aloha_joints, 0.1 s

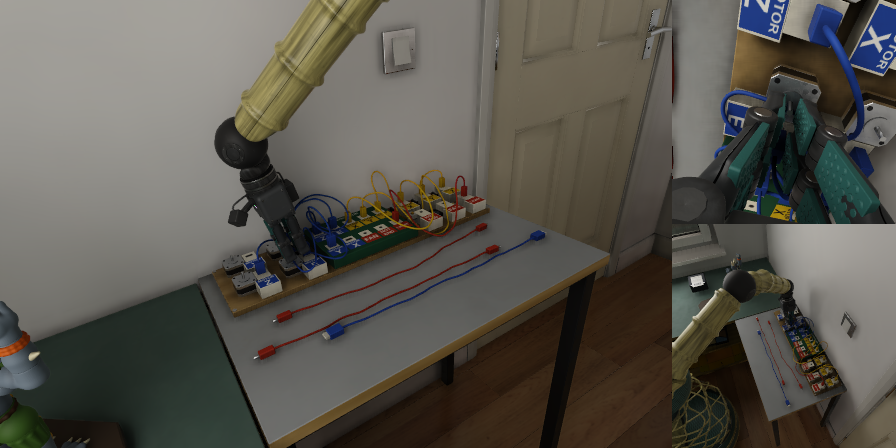R joints 119 -17 24 73 -30 -58 141, 813 115 784, -2 -23 -97, 100 -9 0, 10. Torso joints 546. Base. Camera 182 390 1174, 76 -46 -46, -56 -82 -11
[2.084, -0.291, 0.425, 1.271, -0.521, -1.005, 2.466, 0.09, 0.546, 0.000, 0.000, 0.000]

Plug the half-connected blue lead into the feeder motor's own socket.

[2.072, -0.288, 0.424, 1.271, -0.520, -0.992, 2.463, 0.00, 0.545, 0.000, 0.000, 0.000]
